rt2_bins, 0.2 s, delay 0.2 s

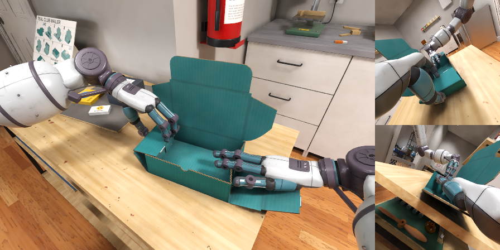R 636 -205 -24, -9 48 -87, -5 87 48, 34, tips 72 128 92, 38 177 119, 5 189 126. L 625 72 75, 3 -36 -93, -5 93 -36, 53, tips 22 -21 153, 30 -92 153, 6 -96 153. Base. Camera 298 -212 441, 68 39 -62, 47 -88 -3

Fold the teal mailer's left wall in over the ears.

0 128 128 128 128 128 128 214 128 128 128 128 127 128 128 128 128 128 128 121 134 128 129 174 128 128 128 128 128 128 128 128 128 128 128 128
